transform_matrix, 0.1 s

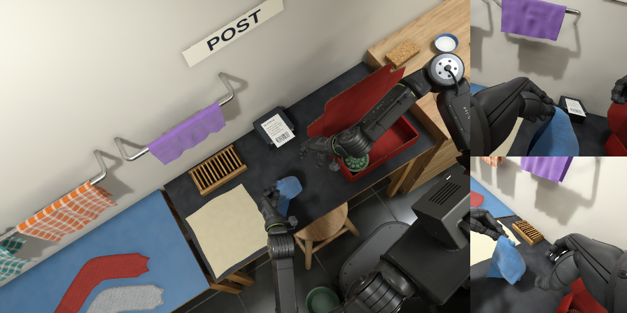R 472 42 232, 0 35 -94, 99 13 5, 41, tips 12 13 104, 18 66 105, 3 66 105, -11 67 102, -23 69 91. L 495 178 192, 34 -79 -51, -94 -26 -21, 0, tips 12 -35 106, 18 -44 106, 2 -41 106, -11 -38 102, -24 -40 92. Base. Camera 138 340 1502, 38 -10 -92, -67 -72 -19
right matrix: -0.140 0.990 0.000 0.472 0.927 0.131 0.353 0.042 0.349 0.049 -0.936 0.232; gripper: 0.041; thumb: 0.012 0.013 0.104; index: 0.018 0.066 0.105; middle: 0.003 0.066 0.105; ring: -0.011 0.067 0.102; little: -0.023 0.069 0.091
left matrix: -0.035 -0.941 0.336 0.495 -0.552 -0.262 -0.791 0.178 0.833 -0.213 -0.511 0.192; gripper: 0.000; thumb: 0.012 -0.035 0.106; index: 0.018 -0.044 0.106; middle: 0.002 -0.041 0.106; ring: -0.011 -0.038 0.102; little: -0.024 -0.040 0.092
base: 0.000 0.000 0.000

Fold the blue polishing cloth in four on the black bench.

right matrix: -0.095 0.995 0.003 0.468 0.898 0.084 0.433 0.036 0.431 0.044 -0.901 0.219; gripper: 0.044; thumb: 0.013 0.012 0.104; index: 0.018 0.067 0.105; middle: 0.004 0.068 0.105; ring: -0.011 0.068 0.102
left matrix: -0.086 -0.947 0.310 0.496 -0.681 -0.171 -0.712 0.181 0.728 -0.273 -0.630 0.217; thumb: 0.015 -0.064 0.093; index: 0.016 -0.026 0.099; middle: 0.004 -0.034 0.103; ring: -0.011 -0.039 0.102; little: -0.023 -0.040 0.092
